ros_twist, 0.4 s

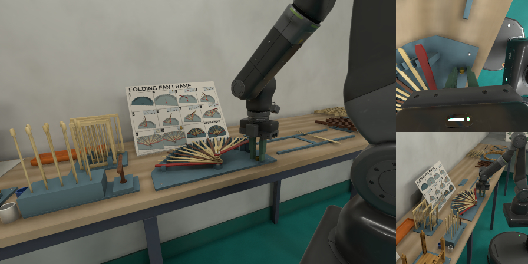R 371 -101 16, -1 0 -100, -100 7 0, 21. Base. Camera 97 425 266, 70 -67 -27, -70 -71 -6

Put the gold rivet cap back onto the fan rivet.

twist: {linear: {x: -0.001, y: 0.000, z: 0.006}, angular: {x: 0.00, y: 0.00, z: 0.00}}
gripper: {position: 0.006}
cmd_vel: {linear: {x: 0.000, y: 0.000}, angular: {z: 0.000}}
